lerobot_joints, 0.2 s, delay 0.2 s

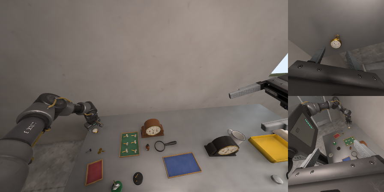R joints 85 70 -35 125 -65 53 -89, 357 -248 610, -3 86 -52, 100 3 -1, 110. L joints 83 35 -138 62 -43 -2 -169, 587 511 66, 14 28 -95, -90 44 -1, 66. Torso joints 899. Base. Camera 131 11 790, 80 10 -59, 13 -99 0
{"right_j1.pos": 84.9, "right_j2.pos": 69.8, "right_j3.pos": -34.7, "right_j4.pos": 124.8, "right_j5.pos": -65.5, "right_j6.pos": 52.9, "right_j7.pos": -88.8, "right_grip.pos": 100, "left_j1.pos": 82.8, "left_j2.pos": 35.0, "left_j3.pos": -138.2, "left_j4.pos": 62.3, "left_j5.pos": -42.8, "left_j6.pos": -1.8, "left_j7.pos": -168.7, "left_grip.pos": 60, "t1.pos": 898.7, "forward.pos": 0.0, "left.pos": 0.0, "turn_left.pos": 0.0}

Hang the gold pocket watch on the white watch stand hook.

{"right_j1.pos": 84.8, "right_j2.pos": 70.2, "right_j3.pos": -34.3, "right_j4.pos": 125.3, "right_j5.pos": -65.1, "right_j6.pos": 53.0, "right_j7.pos": -88.3, "right_grip.pos": 100, "left_j1.pos": 79.3, "left_j2.pos": 33.7, "left_j3.pos": -138.1, "left_j4.pos": 57.2, "left_j5.pos": -41.0, "left_j6.pos": -0.1, "left_j7.pos": -168.9, "left_grip.pos": 60, "t1.pos": 898.6, "forward.pos": 0.0, "left.pos": 0.0, "turn_left.pos": 0.0}
